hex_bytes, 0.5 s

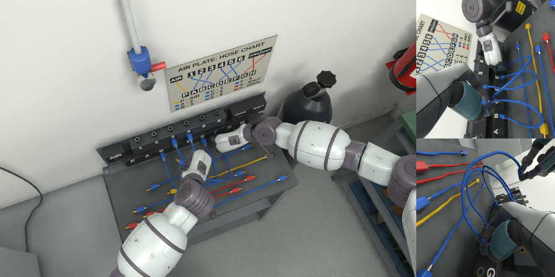R 71 1233 538, -27 81 52, -91 -5 -41, 0, tips 20 43 153, 24 72 155, 9 56 79. L -49 1102 385, -49 81 33, -50 5 -86, 1, tips 22 -43 153, 24 -74 155, 9 -56 78. Base. Camera 2059, 2 92 40, 100 -2 0

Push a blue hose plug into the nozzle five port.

80B8016BA800800800FCA7BB63B8B97AD9D68E080080080080080080081F806830FFF800800800800800800800800800800800800
